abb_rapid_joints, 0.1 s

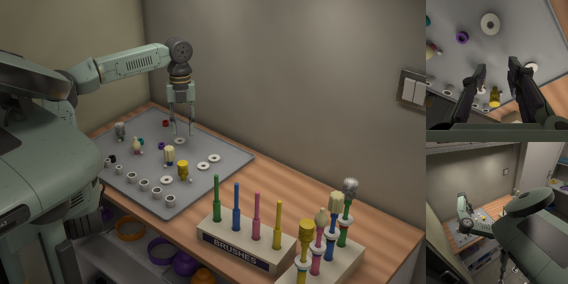R joints -64 114 88 86 55 97 -70, 712 132 93, -14 -14 -98, 72 -69 0, 38. Torso joints 590. Base. Camera -240 -874 993, 60 56 -57, 67 -74 -2
MoveAbsJ [-63.7,114.3,88.1,85.8,55.2,97.3,-70.3], vmax, fine, tool0;
g_MoveTo 37.6;
Set_torso [590.4];
Set_base [0.0,0.0,0.0];

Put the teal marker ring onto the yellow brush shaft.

MoveAbsJ [-69.3,113.6,87.9,88.5,61.4,95.4,-60.6], vmax, fine, tool0;
Set_base [-0.2,-0.1,0.0];
